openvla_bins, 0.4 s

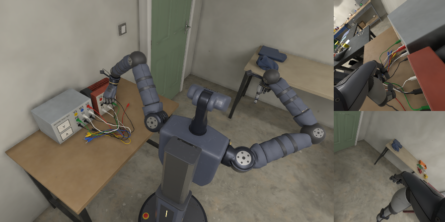R 522 -86 1189, -7 73 68, 49 -57 66, 96, tips 15 -12 123, 21 106 124, 4 106 125, -13 107 122, -28 104 102. L -395 -63 1426, -6 63 77, 40 -70 60, 6, tips 18 -32 106, 18 -62 108, 6 -44 74, -10 -40 66, -21 -39 59. Base. Camera 1107, 7 -73 -68

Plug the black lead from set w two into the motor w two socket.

128 128 128 128 128 128 255 128 128 128 128 128 128 128 128 128 128 128 128 128 128 128 101 168 79 121 92 126 16 127 128 128 128 128 128 128 128 128 128 128 128 128 128 128 128 128 128
